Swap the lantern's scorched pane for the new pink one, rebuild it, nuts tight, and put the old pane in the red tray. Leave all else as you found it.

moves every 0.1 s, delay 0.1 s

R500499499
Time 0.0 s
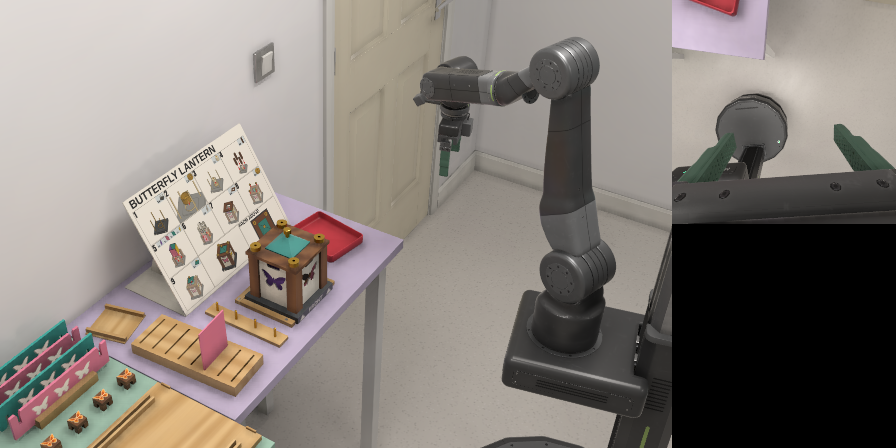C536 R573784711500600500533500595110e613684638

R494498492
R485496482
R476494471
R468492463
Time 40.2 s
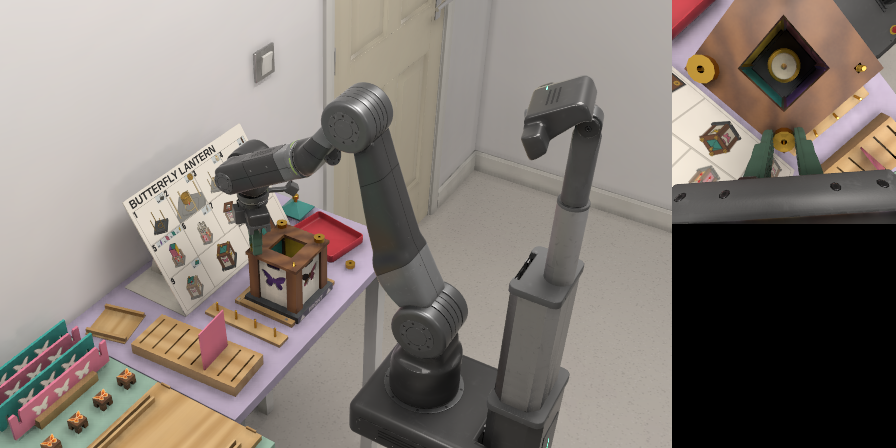C536 R459803648500600500542500409022e514689597

R501499499500442500500
R501499499501442500500
R501499499501442500500
R501499499501442500500
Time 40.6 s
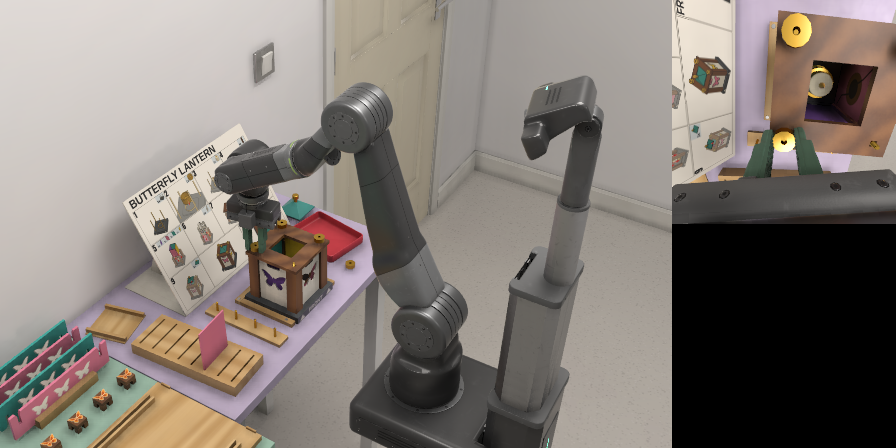C536 R459803648500600500597500475022e514689597

R501499499500442500500
R501499499500442500500
R501499499500443500500
R501499499501443500500
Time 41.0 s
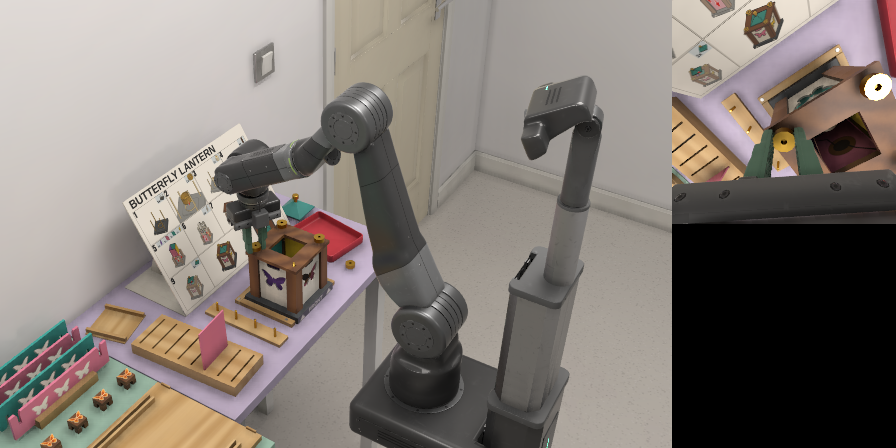C536 R459803648500600500581500559022e514689597

R501499499501442500500
R501499499500442500500
R501499499500442500500
R502499499501442500500
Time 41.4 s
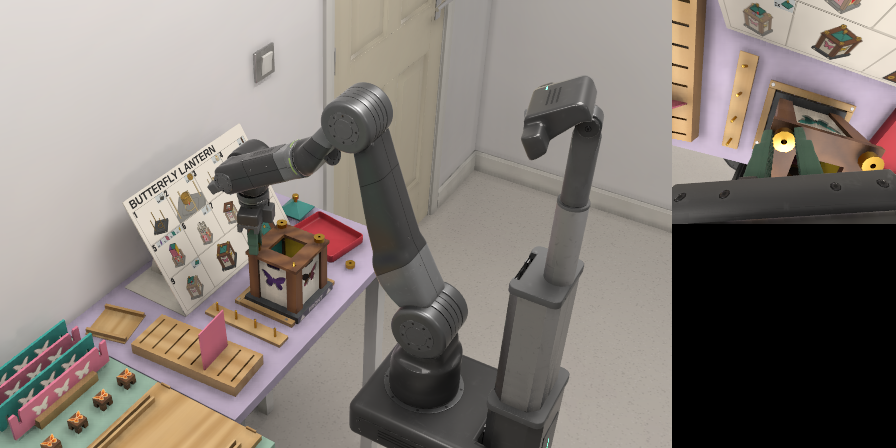C536 R459803648499600500506500600022e514689597

R502499499501442500500
R501499499501442500500
R501499500501442500500
R501499500501442500500
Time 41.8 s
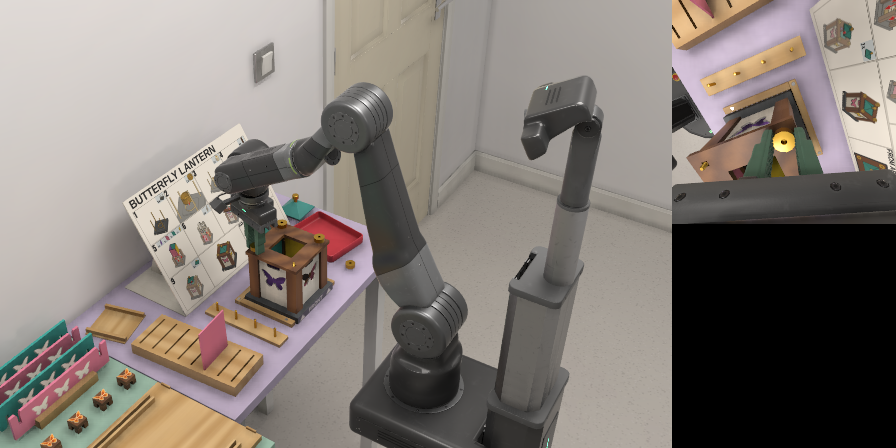C536 R459803648500600499426500567022e514689597

R501499500501442500500
R501499500501442500500
R501499500501442500500
R501499500501443501500
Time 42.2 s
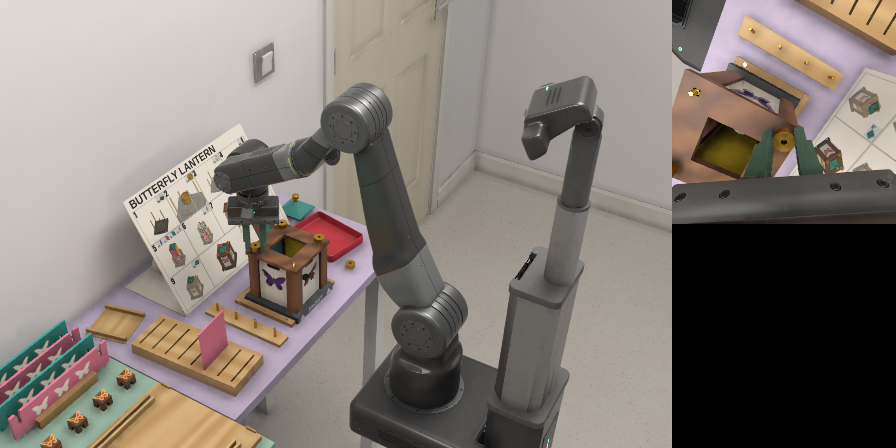C536 R459803648500600499401500485022e513689597

R501499500501447501512
R501499500501467501500
R501499500500488500500
R501499500500498500500
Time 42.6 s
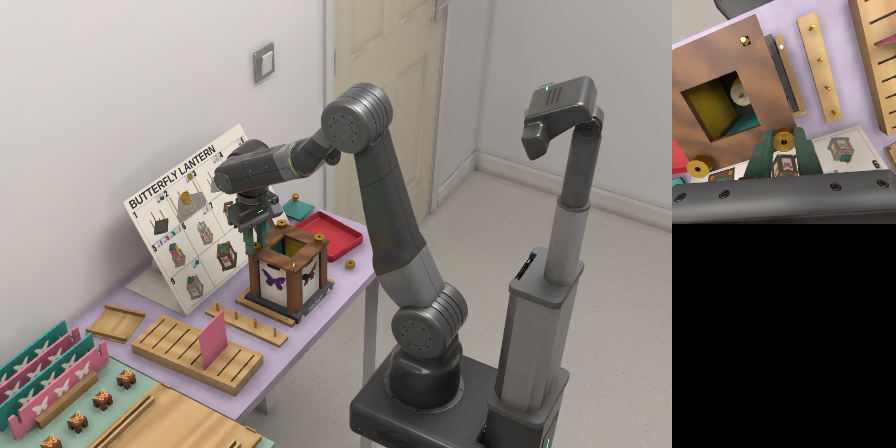C536 R459803648500600500428500430022e514689597

hold
R501499499
R501499499500504500500
R501499499500525500500
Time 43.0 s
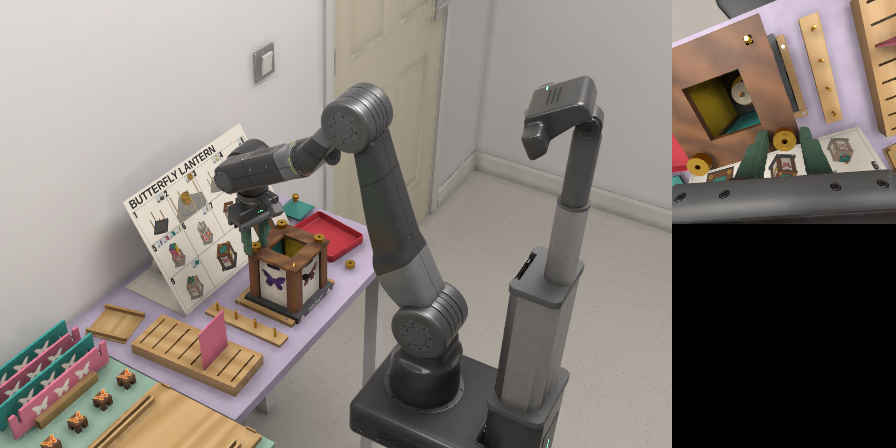C536 R459803649500600500429500430034e514689597

R501499499500547501500
R501499499500556501500
R501500499500557500500
R500500500500558500500
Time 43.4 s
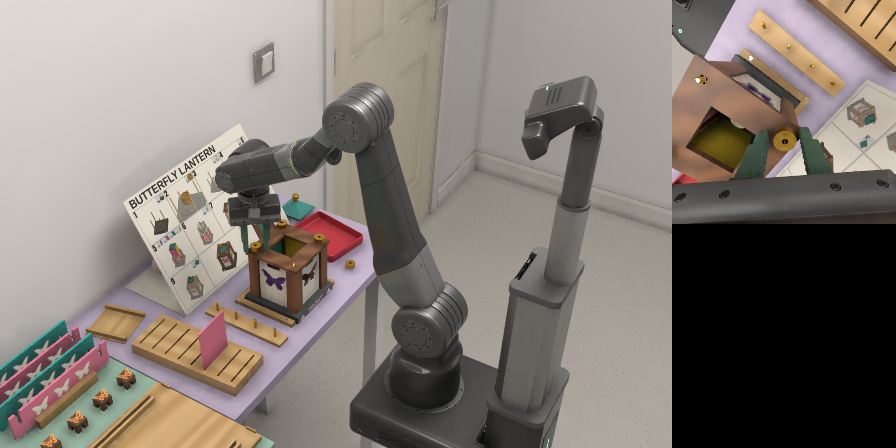C536 R459803648499600500400499492034e514689597

R500500500500558500500
R501499499499558500500
R501499499499558500500
R501499500500558500500
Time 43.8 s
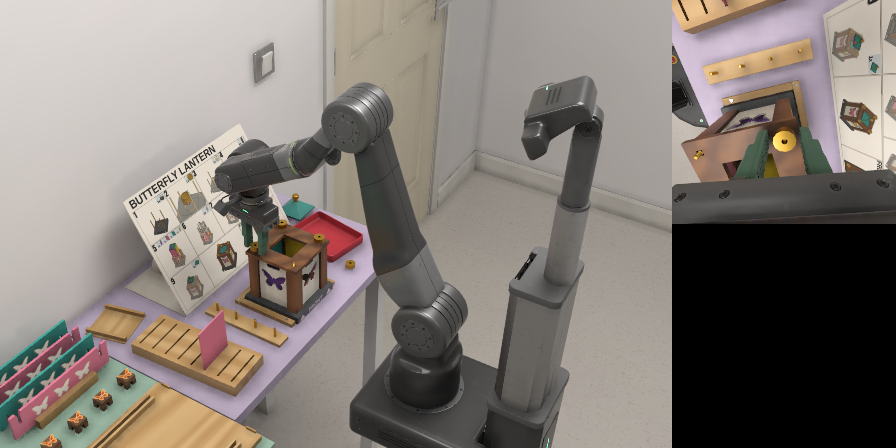C536 R459803648500600500431500573034e514689597

R501499500500557500500
R501499499500557500500
R501500499500558500500
R501500499500558500500
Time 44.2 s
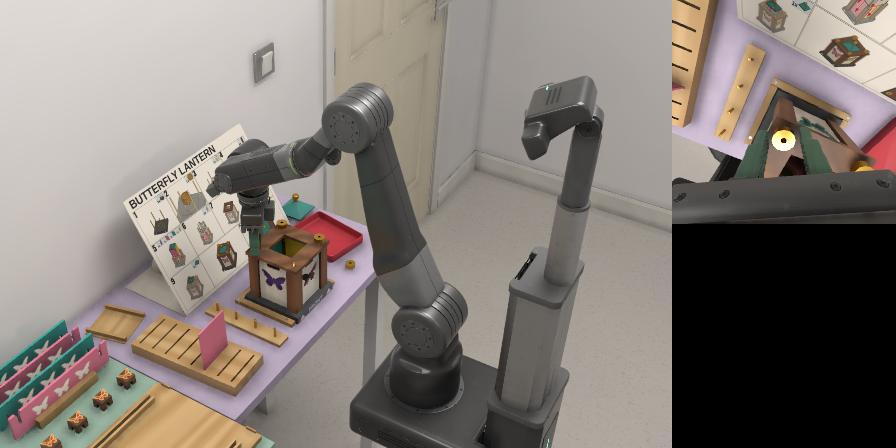C536 R459803648500600500512500599034e514689597

R500499499499558501500
R500499500499558501500
R501499500500558500500
R501500499500558500500
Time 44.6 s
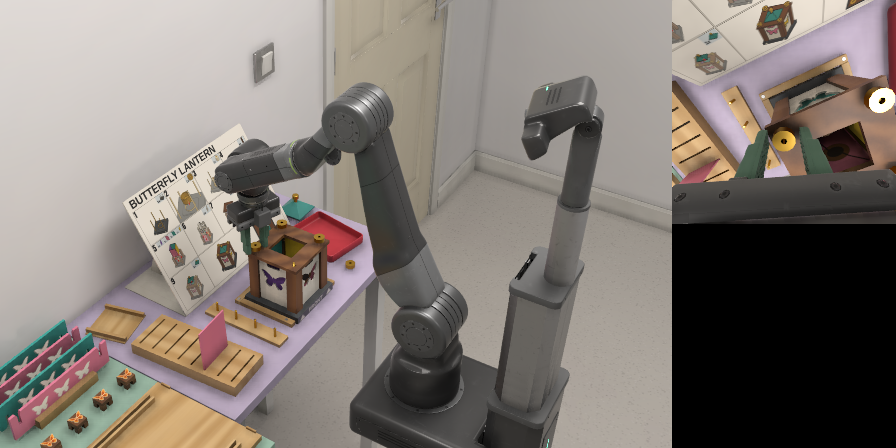C536 R459803649500600500585500553034e514689597

R501500499500557500500
R501499500499557500500
R501499499500558501500
R501499499500558500500
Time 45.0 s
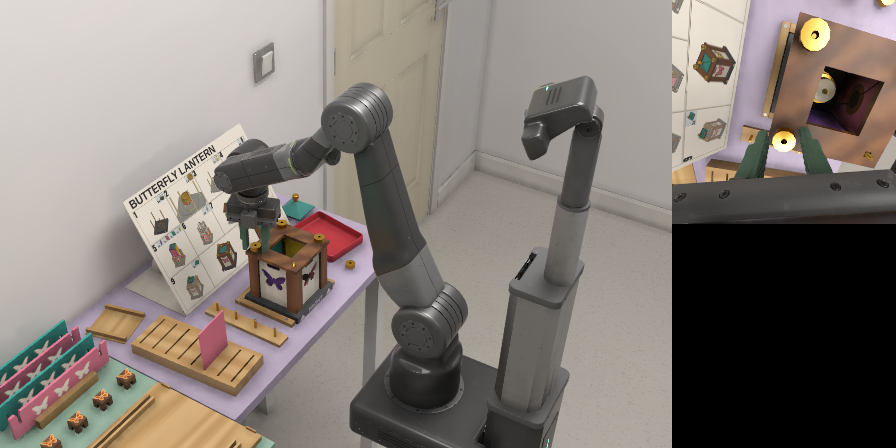C536 R459803649500600500595500468034e513689597

R501499499500558500500
R501500500500558500500
R501500499500558501500
R501499499500558501500
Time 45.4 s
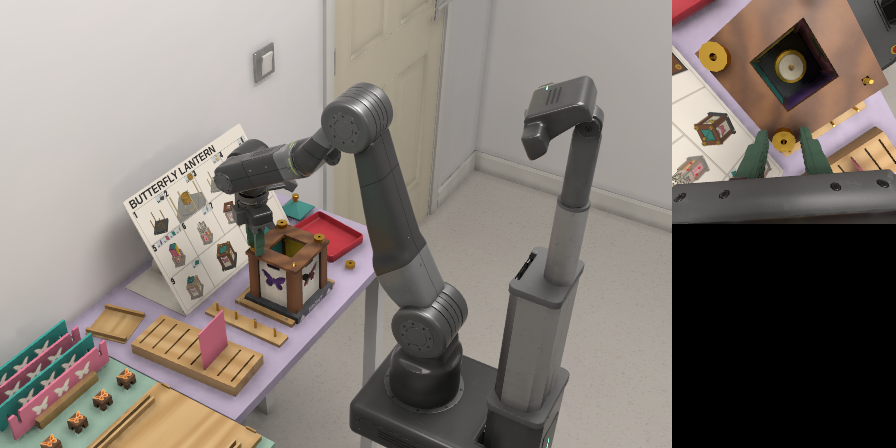C536 R459803648500600500535500406034e514689597

R501499500500553500466
R500499500500533500500
hold
R501499499500502500500
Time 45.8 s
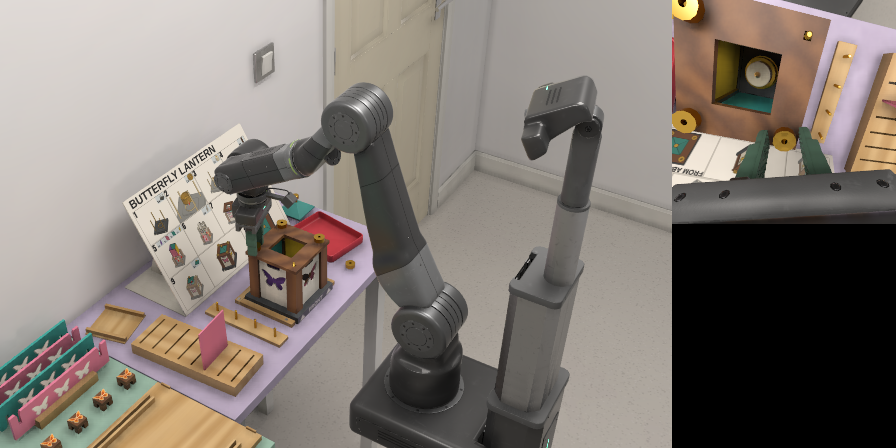C536 R459803648500600500475500403033e514689597

hold
hold
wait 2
R501499499500475500500
R501499499500450500500
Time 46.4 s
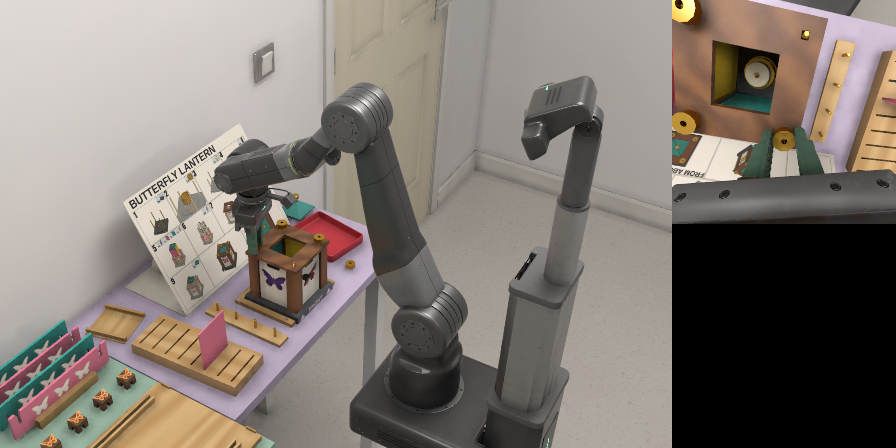C536 R459803648500600500473500404024e514689597

R501499499500443500500
R501499499500443500500
R501499499500442500500
R501499499501442500500
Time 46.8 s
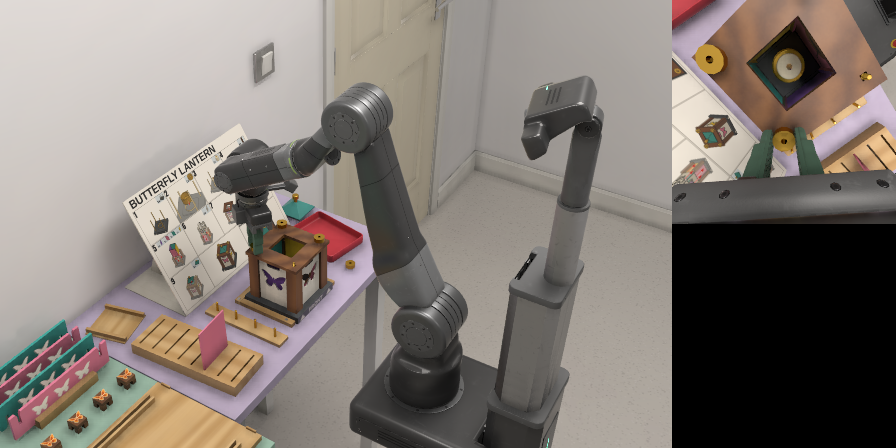C536 R459803648500600500551500414024e514689597

R501499499501442500500
R501499499500442500500
R501499499500442500500
R501499500500442500500
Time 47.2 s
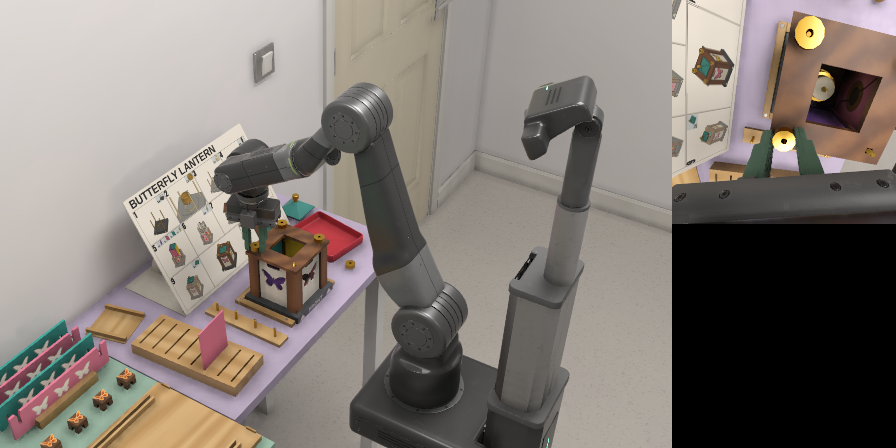C536 R459803648500600500599500486024e514689597

R501499500500442500500
R501499499501442500500
R501499499501442500500
R501499499500442500500
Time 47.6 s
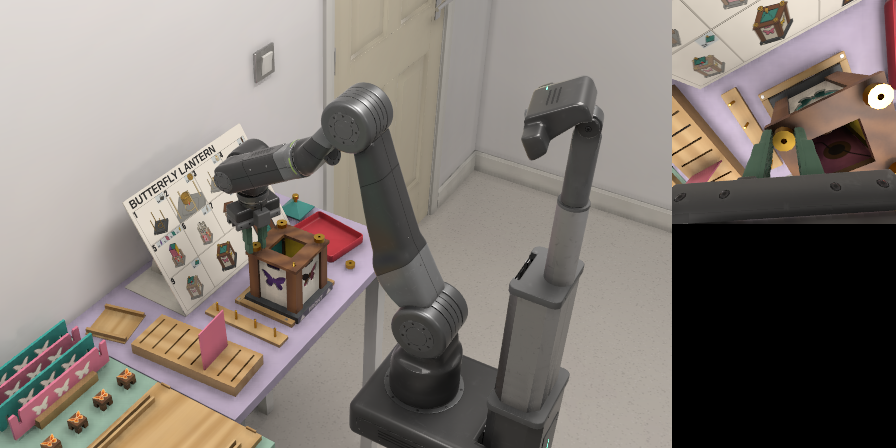C536 R459803648500600500574500568024e514689597

R501499499500443500500
R501499499500443500500
R501499499501442500500
R501499499501442500500
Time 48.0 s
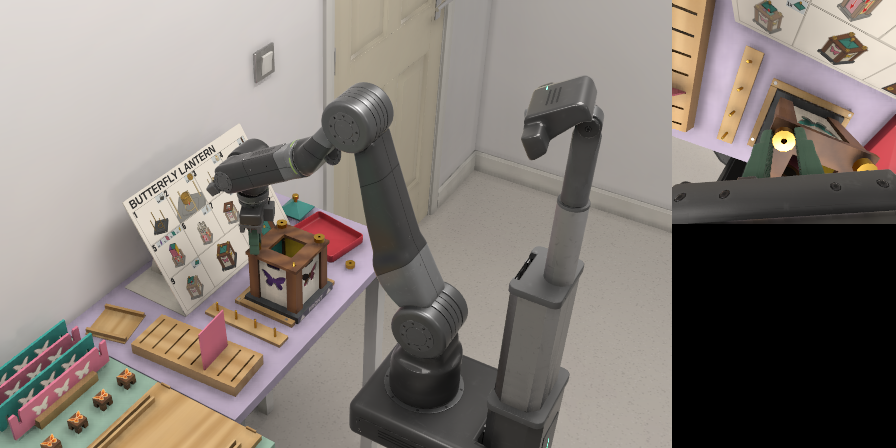C536 R459803648500600500495500600024e514689597

R501499499501442500500
R501499499501442500500
R501499499501442500500
R501499499501442500500
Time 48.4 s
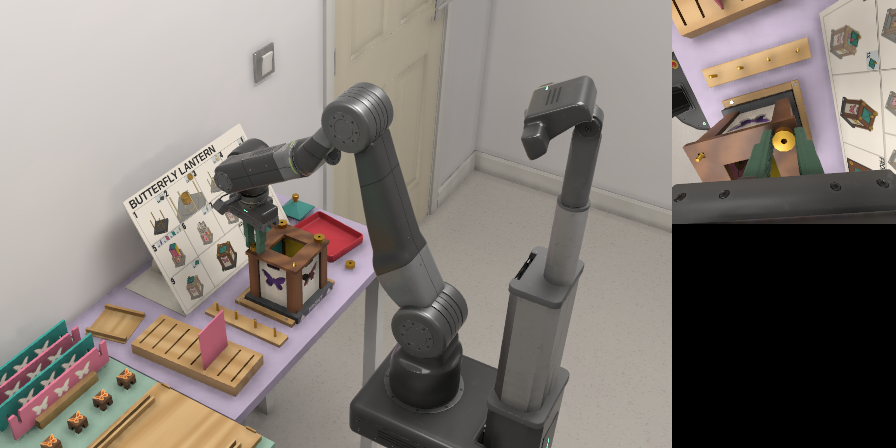C536 R459803648500600500419500559024e514689597

R501499499501442500500
R501499499500442500500
R501499499500442500500
R501499499500446500510
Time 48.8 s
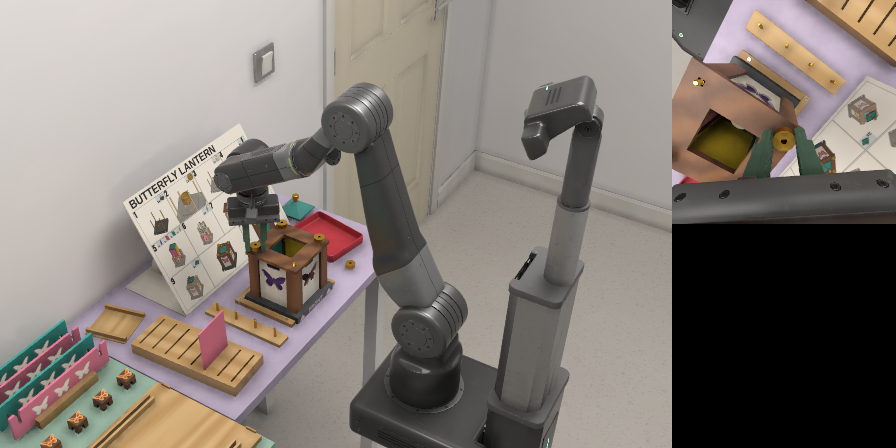C536 R459803648500600500403500474024e514689597

R501499499500467500500
R501499499500489500500
hold
hold
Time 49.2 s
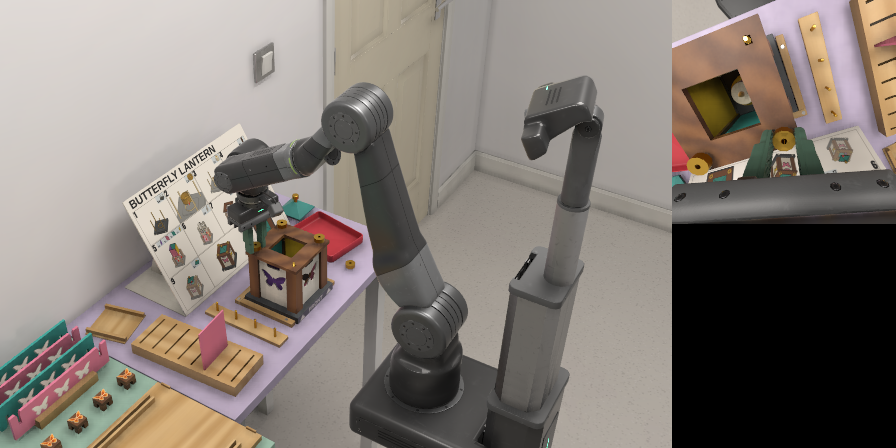C536 R459803648500600500429500430032e514689597

hold
R501499500500504500500
R501499500500525500500
R501500499500547500500
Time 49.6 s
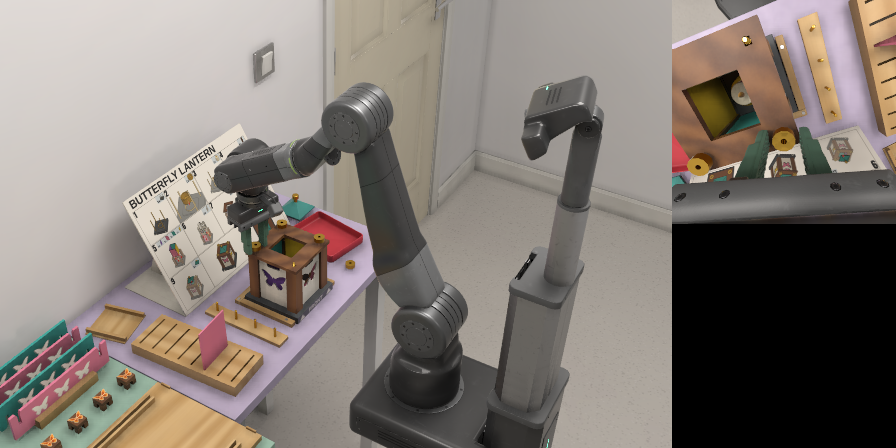C536 R459802648500600500427500431034e514689597

R501500499500556501500
R501499499500557501500
R501499500500558500500
R501499500500558500500
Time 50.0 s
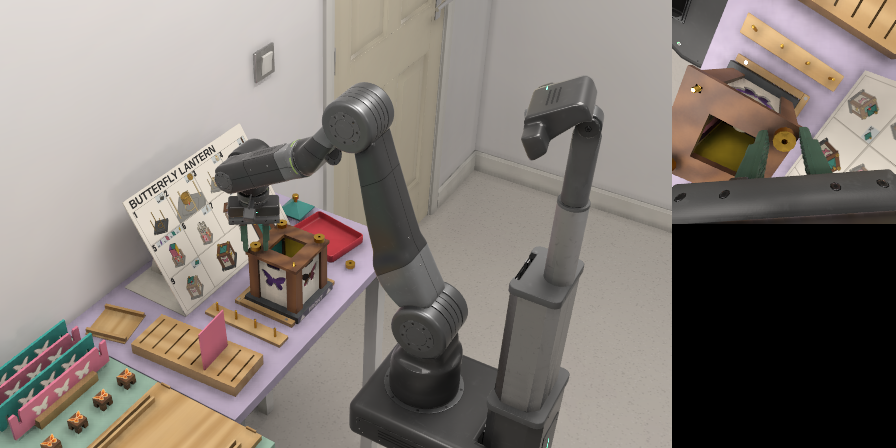C536 R459802648499600500400499503034e514689597

R500499499500558500500
R501499499499558500500
R501500500499557500500
R501500500500557500500
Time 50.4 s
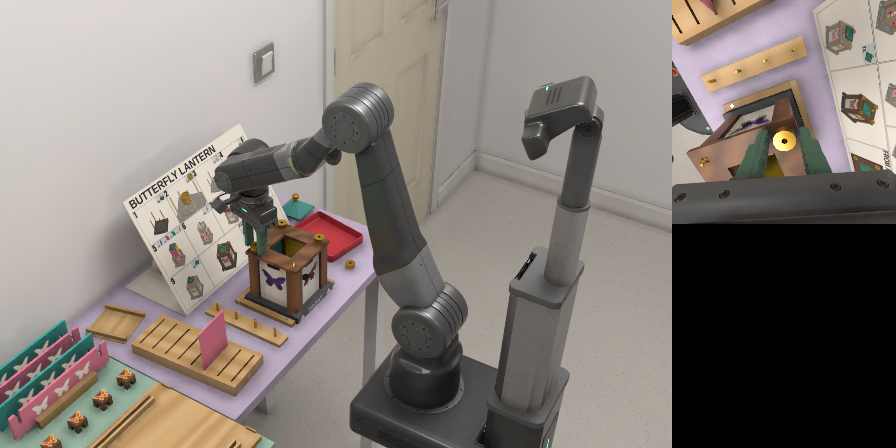C536 R459802648500600500440500580034e514689597

R501499499500558500500
R501499499500558500500
R501500499500558500500
R500500499500558501500
